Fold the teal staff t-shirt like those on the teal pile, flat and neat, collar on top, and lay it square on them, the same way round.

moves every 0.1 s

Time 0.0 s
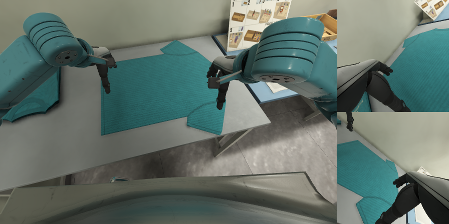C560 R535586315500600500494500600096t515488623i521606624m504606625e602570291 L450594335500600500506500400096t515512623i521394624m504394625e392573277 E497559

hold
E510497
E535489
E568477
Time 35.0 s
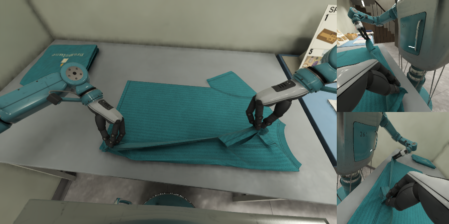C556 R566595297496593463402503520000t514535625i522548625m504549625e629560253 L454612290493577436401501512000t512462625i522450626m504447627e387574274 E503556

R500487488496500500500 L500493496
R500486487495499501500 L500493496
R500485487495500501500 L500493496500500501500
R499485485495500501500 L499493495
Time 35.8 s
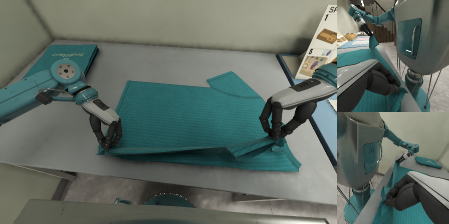C556 R566584285495587451402504519000t514535625i522548625m504549625e631555248 L454607286492577436401500512000t512462625i522450626m504447627e384572272 E503556

R499492482494499501500 L499496493
R499493482494500500500 L499497493
R500495481495500500500 L499498492
R500496480496500501500 L500498492501500500500
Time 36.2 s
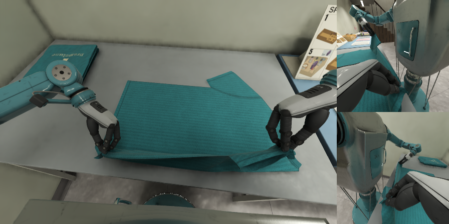C556 R565581276495583445402506518000t514535625i522548625m504549625e633553245 L454605283493577436401500511000t512462625i522450626m504447627e383571270 E503556

R499496479496500501500 L499498491
R499496479496500501500 L499498490
R499497478496500500500 L499499490
R499497479496500500500 L499499491501500500500
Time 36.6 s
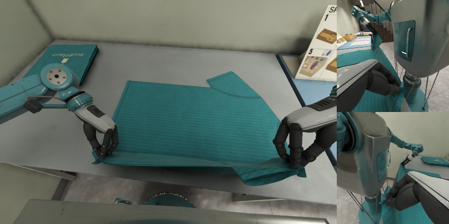C556 R565579266494580440402506518000t514535625i522548625m504549625e635550238 L453605278493577437401500511000t512462625i522450626m504447627e380570268 E503556

R499498480496500500500 L499499491
R499498481496500501500 L499499491
R499499482497500501500 L499499492501500500500
R500499484497500501500 L499499492
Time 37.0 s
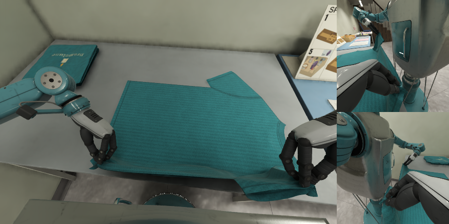C556 R565578258493576436402506517000t514535625i522548625m504549625e636545232 L453604275492578438401499512000t512462625i522450626m504447627e378569265 E503556

R500499487497500500500 L499500493
R500500489497500500500 L500501494
R500502491 L500502496
R500504492 L500502496
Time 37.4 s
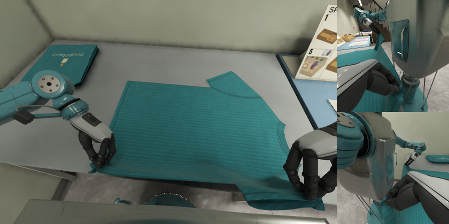C556 R565579253493574434402506517000t514535625i522548625m504549625e636542228 L453605272493578438401499511000t512462625i522450626m504447627e377568264 E503556

R500507492 L499504496
R500508493 L499505496
R501509495 L499506496
R501510495 L500506497501500500500
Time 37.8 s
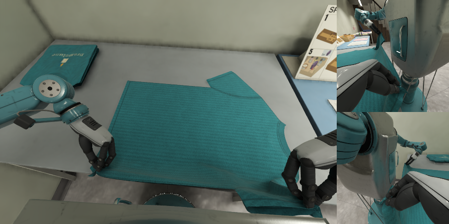C556 R565582251493574433402506517000t514535625i522548625m504549625e636541226 L453606271492578438401500512000t512462625i522450626m504447627e377568262 E503556

R500510496 L500506498
R500509497 L500506498
R500509498 L499506498
R500508498 L499505499
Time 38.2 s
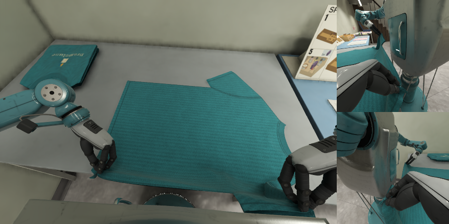C556 R565586249493574433402506517000t514535625i522548625m504549625e636540225 L452609270493579439401499511000t512462625i522450626m504447627e377569261 E503556

hold
hold
hold
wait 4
R501500503 L501500501
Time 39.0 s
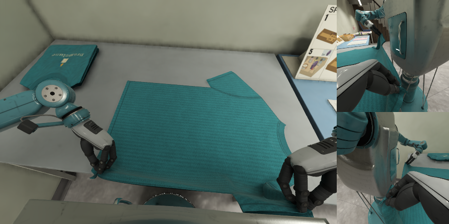C556 R565587249493574433402506517000t514535625i522548625m504549625e636540225 L452610270493579439401499511000t512462625i522450626m504447627e377569261 E503556

R501500507 L501500503499500500500
R501500509 L500501504498499500500
R500500509 L500501505
R500500509 L500501505499500500500
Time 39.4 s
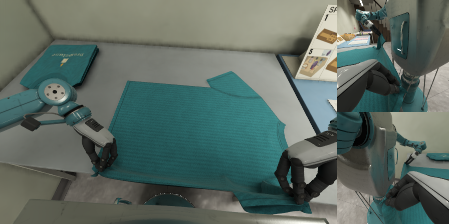C556 R565587253493574433402506517000t514535625i522548625m504549625e636543228 L453610272493578437401500511000t512462625i522450626m504447627e377570262 E503556

R501500511 L500500505498500500500
R501500512 L501500505498500500500
R501500512 L501501505498500500500
R501500512 L500501506
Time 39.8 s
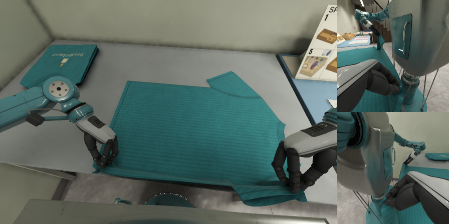C556 R565587258493574433402506517000t514535625i522548625m504549625e636546231 L453610274493576435401500511000t512462625i522450626m504447627e379571264 E503556

R501500513 L500501506498500500500
R501500514 L500501506498500500500
R501500515 L500502507498500501500
R502500516e498504512 L500502507498500501500
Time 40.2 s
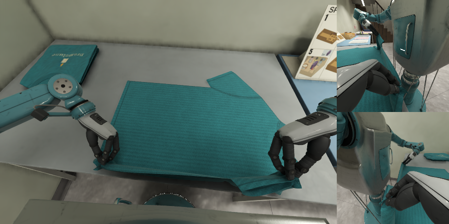C556 R566587264493574433402506517000t514535625i522548625m504549625e635551236 L453611277493574433401500511000t512462625i522450626m504447627e380572266 E503556

R502501516e498505511 L501502507498500500500
R501501516 L501501507498500500500
R501501517 L501501507498500500500
R501502518 L500502507498500500500
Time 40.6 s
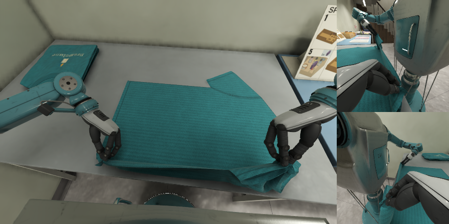C556 R566587270493574433402506517000t514535625i522548625m504549625e634554242 L453611279493572431401500511000t512462625i522450626m504447627e383574268 E503556

R501504519 L500502507497500500500
R501506519501500501500 L500502507497500501500
R502507519 L501503508498500501500
R502509519500499500500 L501503508498500500500
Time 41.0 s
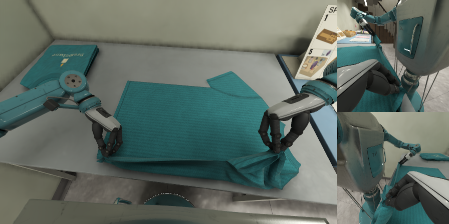C556 R567589278492575434402505517000t514535625i522548625m504549625e631558248 L453612282492569428401500511000t512462625i522450626m504447627e385575270 E503556

R502510519 L500503508497500500500
R501510519 L500504508497500500500
R501510519 L500504507498500501500
R501510518501500501500 L501504506498500501500
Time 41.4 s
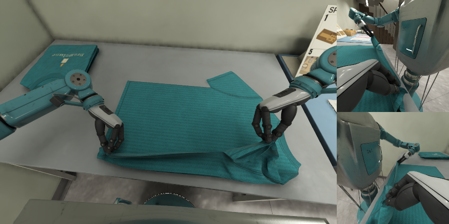C556 R568594287493574433401505516000t514535625i522548625m504549625e628562254 L453614286492566425401500511000t512462625i522450626m504447627e388577273 E503556

R502511517 L501504507497500500500
R502512516501499500500 L500504507497500500500
R501512516501499500500 L500504507497500501500
R501513516502499500500 L500504507
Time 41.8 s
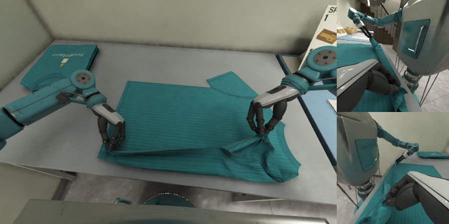C556 R568599294493575434401504516000t514535625i522548625m504549625e624565259 L454615288492563423401500510000t512462625i522450626m504447627e391578275 E503556

R501514515 L501504506498500500500
R501515514 L501504506498500500500
R501515513501500500500e493503509 L500504505498500500500
R501514512502500500500 L500504505
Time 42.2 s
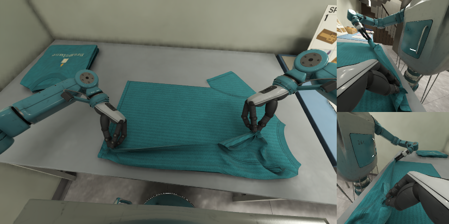C556 R569606300493576435401504515000t514535625i522548625m504549625e621568264 L454617291492561421401500510000t512462625i522450626m504447627e393580277 E503556

R501513511 L500505505498500500500
R500514510 L501505505
R501514509501499500500 L501505504498500500500
R501513508 L500504504
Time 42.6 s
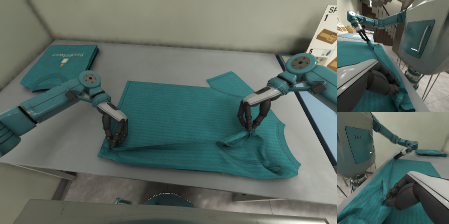C556 R569611304493577436401503515000t514535625i522548625m504549625e617570267 L454619293492558419401501510000t512462625i522450626m504447627e396581278 E503556

R501512508 L500504504499501501500
R500512507 L500504504499501501500
R500512506 L500504503499500500500
R500511505500499501500 L500504503499500500500
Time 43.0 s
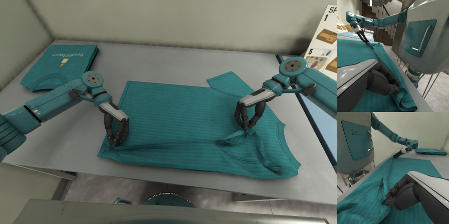C556 R569616307493577436401503514000t514535625i522548625m504549625e614572269 L454620294491557418401500511000t512462625i522450626m504447627e398581280 E503556

R501510505 L500504503499500500500
R501510505 L500503503
R500509504 L500503502499500500500
R500505502
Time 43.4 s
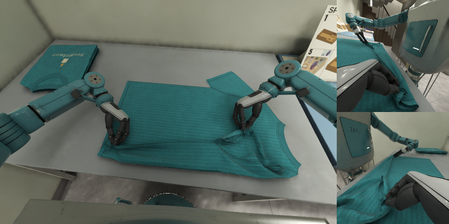C556 R569620309493577436401502514000t514535625i522548625m504549625e612574271 L454622295491556417401500511000t512462625i522450626m504447627e399582280 E503556

hold
hold
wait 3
R500500502
R500500503 L500500501
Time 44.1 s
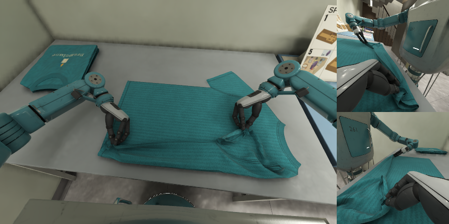C556 R569620310493577436401502514000t514535625i522548625m504549625e611574272 L454622295491556417401500511000t512462625i522450626m504447627e400582281 E503556

R500501504 L500501502499500501500
R501501505
R501501505 L501500501499500500500
R500501505 L500500502499500500500
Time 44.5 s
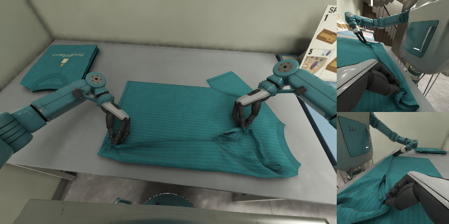C556 R570621311493577436401502514000t514535625i522548625m504549625e610574273 L454622296491555417401500511000t512462625i522450626m504447627e400582281 E503556

R500501505 L500501502
R500500505 L500501501499500501500
R500500504 L500500501
R500501503 L500500501499500500500
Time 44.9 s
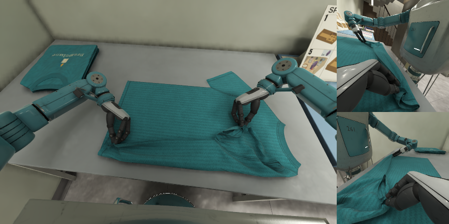C556 R570621313493577436401502514000t514535625i522548625m504549625e608574275 L454622296491554416401499511000t512462625i522450626m504447627e401582282 E503556

hold
R500500501
hold
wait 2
Rt506537482i496476487m501488494 Li497523488m501515492
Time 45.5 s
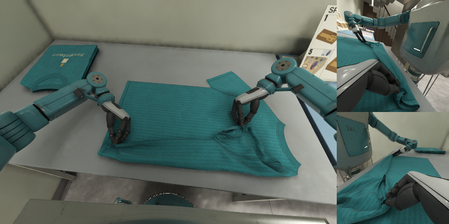C556 R570621314493577436401502514000t514535625i522548625m504549625e608574276 L454622296491553416401500511000t512462625i522450626m504447627e402583282 E503556

Rt504526489i498487493m501497497 Lt506472488i498512494m500506495
Rt502502497i499509500m499513500 Lt504499497i499491499m501489499
Rt501485500i501524501m498524501 Lt504519500i500477500m502482500
Rt502480500i503525500m499521500 Lt504524500i500477500m502482499
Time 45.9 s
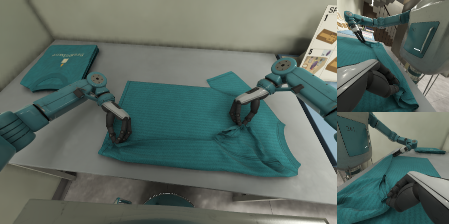C556 R570621314493577436401502514003t514537623i519553625m504556625e608574275 L454622296491553416401500511002t513460624i521445625m503441625e402583282 E503556

Rt501481501i502520500m500515500 Li500481500m501485499
Rt500492500i500507499 Lt500508500i500493500m501493500
Rt500498500i500501500 Li500499500
Rt500501500
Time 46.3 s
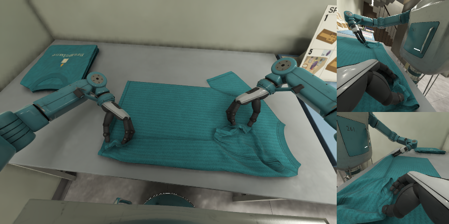C556 R570621314493577436401502514043t515517624i521576625m504576625e608574275 L454622296491553416401500511043t515483625i521424625m504424625e402583282 E503556

hold
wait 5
R501500501 L500500502
R501499503 L500500504
R501499505501500500500 L500500505
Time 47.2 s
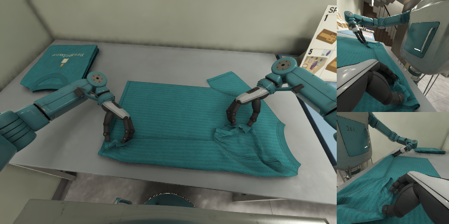C556 R570621314493577436401502514042t515518624i521575625m504576625e607573276 L454622297491553416401500511043t515482625i521425625m504424625e402582282 E503556

R501498505502500500500 L499499506
R501498505502500500500 L499498507
R501497506502500500500 L500498508
R501496507503500500500 L500498508501500500500e503494507
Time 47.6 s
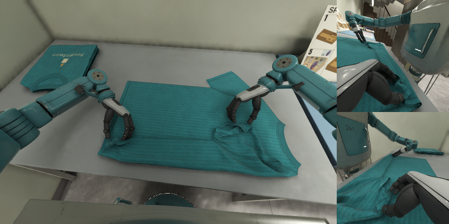C556 R570620316493578438401502514042t515518624i521575625m504576625e607573277 L454622300491553416401500511043t515482625i521425625m504424625e404582284 E503556

R501495507504501499500 L500497508502500500500
R501493506504502498500 L500494509504500500500
R500491506505502498500 L500492509506500499500
R501490506506502498500 L500491509506500499500
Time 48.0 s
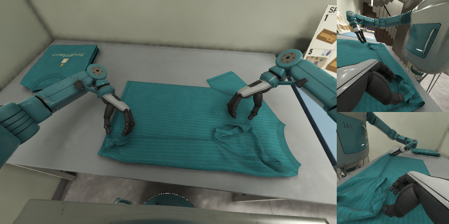C556 R570617320493582444401503516042t515518624i521575625m504576625e608571277 L454619304491558419401500511043t515482625i521425625m504424625e404579286 E503556

R501489506505502498500 L500490508506500499500
R501488506505502499500 L501489508506500499500
R500488505505502499500 L501488508505500499500
R501489504504502498500e507491498 L500489507504500500500
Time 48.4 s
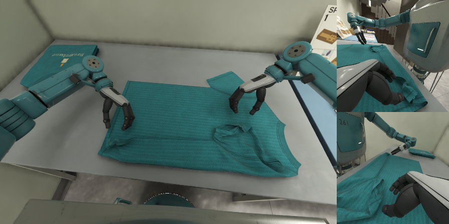C556 R571613322494586450402504519042t515518624i521575625m504576625e611569275 L454616307492564423401500511043t515482625i521425625m504424625e403577287 E503556

R501491504503501499500 L500491505504500500500
L500495503
R500498501
hold
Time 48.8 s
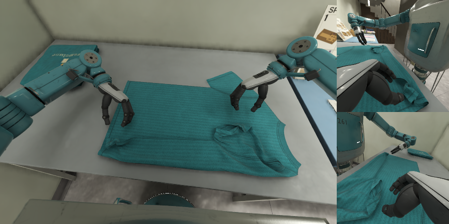C556 R571610323494588453402504520042t515518624i521575625m504576625e612567275 L454613309492567426401500511043t515482625i521425625m504424625e403575288 E503556

hold
R499500495501503500500t500497500i500503500m500503500 L500500497501500499500t500495499i500503500m500503500
R499501491502505500500t500491500i500509500m500508500 L499499493502500498500t500493499i500505500m500505500
R499500487503506500500m500508500 L499499490503500497500i500505500m500505500
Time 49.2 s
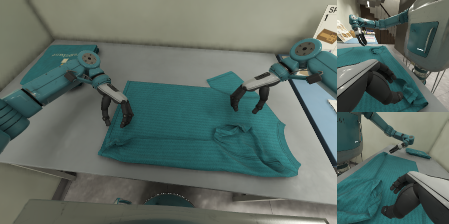C556 R571610321492589455403504525052t515513624i521581626m504581625e614567272 L454613307493569428401501511034t515478624i521428625m504428625e401575286 E503556

R498500486503507500500 L498499489503500497500t499500500i500501500m500501500
R498500485503508501500 L498499489503500496500t500492499i500505499m500503499
R499500484503509501500 L498499488504500496500t500500501i500502500m500502500
R499499483503509501500 L498499488505499496500t501494499i500504499m500503499
